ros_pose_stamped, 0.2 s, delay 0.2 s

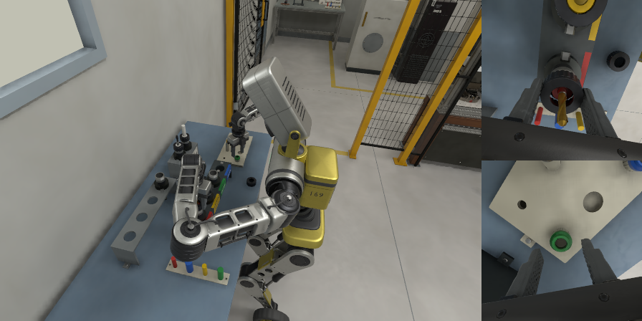R 303 -329 73, 0 0 -100, -60 -80 0, 51. L 360 145 186, 0 0 -100, -100 9 0, 49. Base. Camera 84 749 980, 14 -74 -66, -98 -21 3
right_pose: {position: {x: 0.3035, y: -0.3292, z: 0.0730}, orientation: {x: -0.949, y: 0.317, z: -0.002, w: 0.001}}
right_gripper: {position: 0.0510}
left_pose: {position: {x: 0.3603, y: 0.1450, z: 0.1864}, orientation: {x: -0.676, y: 0.737, z: 0.002, w: 0.000}}
left_gripper: {position: 0.0494}
base: {forward: 0.0000, left: 0.0000, turn_left: 0.000}

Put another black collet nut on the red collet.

right_pose: {position: {x: 0.3034, y: -0.3292, z: 0.0730}, orientation: {x: -0.949, y: 0.317, z: -0.002, w: 0.001}}
left_pose: {position: {x: 0.3597, y: 0.1451, z: 0.1759}, orientation: {x: -0.651, y: 0.759, z: 0.000, w: 0.000}}
left_gripper: {position: 0.0381}
base: {forward: -0.0001, left: -0.0001, turn_left: 0.000}
